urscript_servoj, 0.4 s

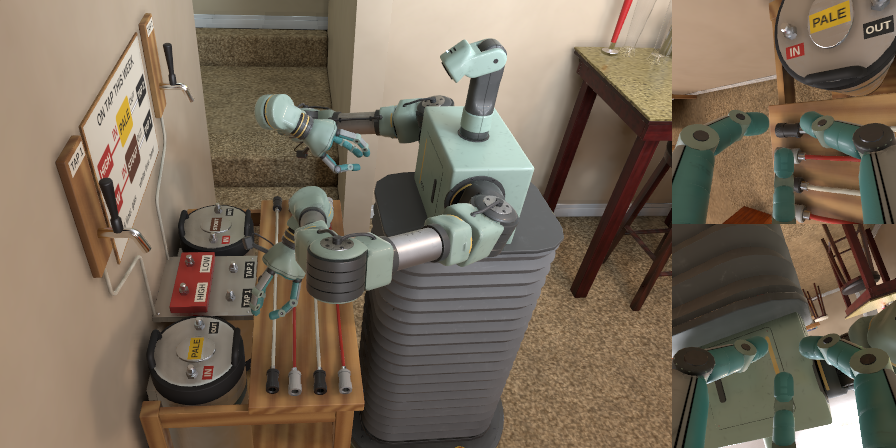R joints 72 24 -50 109 -94 155 11, 255 -123 320, -86 2 -51, -41 -62 66, 31, tips 0 -24 147, 20 11 146, -20 11 146. L joints 103 33 -111 127 -158 123 -23, 490 224 164, 44 41 -80, 36 -90 -26, 31, tips 0 24 147, 20 -12 147, -20 -12 146. Torso joints 349. Base. Camera 440 1029 1045, -9 -77 -63, -100 8 4
servoj([1.2596, 0.4233, -0.8781, 1.9089, -1.6466, 2.7139, 0.1959]) # right
rq_move(200) # right
set_thumb([0.000, -0.024, 0.147]) # right
set_index([0.020, 0.011, 0.146]) # right
set_middle([-0.020, 0.011, 0.146]) # right
servoj([1.8038, 0.5795, -1.9341, 2.2082, -2.7585, 2.1532, -0.3943]) # left
rq_move(200) # left
set_thumb([0.000, 0.024, 0.147]) # left
set_index([0.020, -0.012, 0.147]) # left
set_middle([-0.020, -0.012, 0.146]) # left
set_torso([0.349])
set_base([0.000, 0.000, 0.0000])

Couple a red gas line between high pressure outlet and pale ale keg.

servoj([1.4354, 0.5812, -1.3534, 1.9139, -1.7967, 2.5101, 0.0215]) # right
rq_move(199) # right
set_thumb([0.000, -0.024, 0.146]) # right
set_index([0.021, 0.012, 0.147]) # right
set_middle([-0.021, 0.012, 0.147]) # right
servoj([1.8384, 0.4770, -2.0781, 2.1511, -2.7011, 2.1673, -0.2118]) # left
rq_move(199) # left
set_middle([-0.020, -0.012, 0.147]) # left
set_base([0.000, 0.000, -0.0003])
